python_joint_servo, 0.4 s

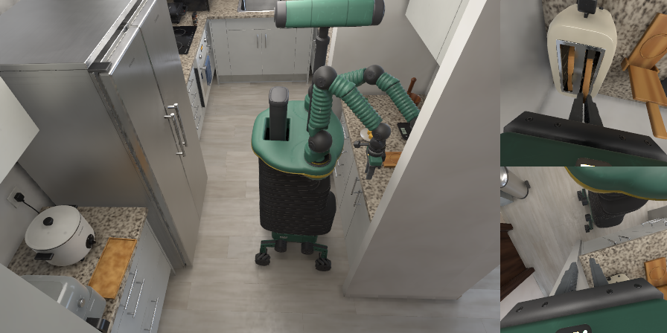R joints 50 -14 24 139 8 52 -31, 292 -289 1223, 4 0 -100, 0 100 0, 28. L joints -19 51 31 72 -67 49 80, 647 -116 1184, 59 4 -81, -7 100 0, 7. Torso joints 832. Base. Camera -87 -1283 2352, -11 66 -74, 99 12 -5
right.servo_j([0.873, -0.237, 0.426, 2.428, 0.148, 0.903, -0.544])
right.gripper.move(0.028)
left.servo_j([-0.332, 0.886, 0.543, 1.265, -1.169, 0.864, 1.389])
left.gripper.move(0.007)
torso.move(0.832)
base.move(0.000, 0.000, 0.000)

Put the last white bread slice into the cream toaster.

left.servo_j([-0.438, 0.848, 0.387, 1.454, -1.417, 0.743, 1.758])
left.gripper.move(0.008)
